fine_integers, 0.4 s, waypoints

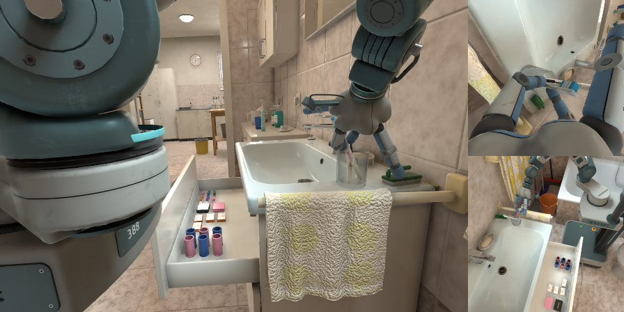R 578 256 887, 16 70 -69, 81 30 50, 7, tips 0 -13 158, 123 0 139, 0 13 158, -123 0 139. Camera 300 -293 995, 2 97 -22, 100 -3 -5
57833,25571,88689,-13413,-23466,-11013,677,0,-1258,15762,12327,0,13883,0,1319,15777,-12327,0,13882

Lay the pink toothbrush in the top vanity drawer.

57746,25554,88860,-13413,-23467,-11013,0,0,108,14897,11160,0,14786,0,-720,14436,-11160,0,14786
